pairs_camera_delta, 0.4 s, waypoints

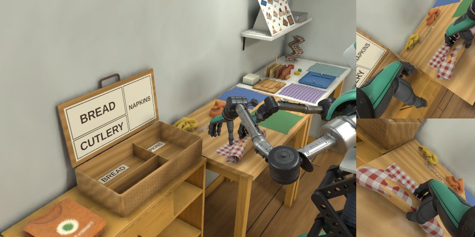R 341 101 1671, 6 91 42, -84 -18 51, 44, tips 16 11 125, 21 71 126, 4 67 126, -12 62 122, -27 63 109. L 196 82 1454, 5 92 39, 46 33 -82, 85, tips 15 3 125, 21 -97 125, 4 -97 126, -13 -98 121, -27 -95 107. Base. Camera 1712, 0 -89 -46

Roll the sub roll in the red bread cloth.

R: position x=-2 y=+1 z=+2 rotation rx=-7.4 ry=+5.9 rz=-9.2 grip=-15 thumb thumb_x=-1 thumb_y=+13 thumb_z=-1 index index_x=+0 index_y=-7 index_z=-2 middle middle_x=+0 middle_y=-5 middle_z=-2 ring ring_x=+0 ring_y=-2 ring_z=-1 little little_x=+0 little_y=-1 little_z=+0 | L: position x=+0 y=+0 z=+0 grip=+1 thumb thumb_x=+0 thumb_y=+0 thumb_z=+0 index index_x=+0 index_y=-1 index_z=+0 middle middle_x=+0 middle_y=-1 middle_z=+0 ring ring_x=+0 ring_y=-1 ring_z=+0 little little_x=+0 little_y=-2 little_z=-1 | base forward=+0 left=+0 turn_left=+0.0
